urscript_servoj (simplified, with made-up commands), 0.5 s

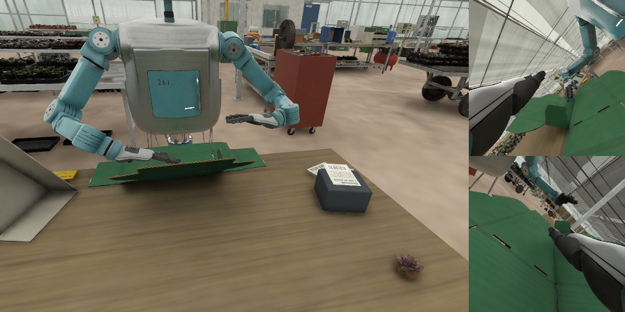R joints 31 36 -37 99 87 -62 -60, 427 -96 819, 3 31 -95, 6 95 31, 27, tips 55 104 74, 26 141 100, 4 150 105. L joints -3 46 2 109 124 -60 -81, 389 213 916, 23 -67 -71, -23 67 -71, 28, tips 56 -104 74, 27 -143 97, 4 -151 105. Torso joints 292. Base. Camera 1139 -2 1287, -84 22 -49, 23 97 3
right: servoj([0.5444, 0.6227, -0.6533, 1.7240, 1.5230, -1.0902, -1.0488])
right: rq_move(182)
right: set_thumb([0.055, 0.104, 0.074])
right: set_index([0.026, 0.141, 0.100])
right: set_middle([0.004, 0.150, 0.105])
left: servoj([-0.0579, 0.8009, 0.0385, 1.9110, 2.1624, -1.0392, -1.4084])
left: rq_move(179)
left: set_thumb([0.056, -0.104, 0.074])
left: set_index([0.027, -0.143, 0.097])
left: set_middle([0.004, -0.151, 0.105])
set_torso([0.292])
set_base([0.000, 0.000, 0.0000])

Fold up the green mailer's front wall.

right: servoj([0.5560, 0.6156, -0.6540, 1.7095, 1.5290, -1.0994, -1.0572])
right: rq_move(175)
right: set_index([0.027, 0.145, 0.095])
right: set_middle([0.004, 0.153, 0.102])
left: servoj([-0.0413, 0.7294, 0.0195, 1.9136, 2.2081, -1.0075, -1.4480])
left: rq_move(178)
left: set_thumb([0.056, -0.104, 0.075])
left: set_middle([0.005, -0.154, 0.101])
set_base([0.000, 0.000, 0.0001])
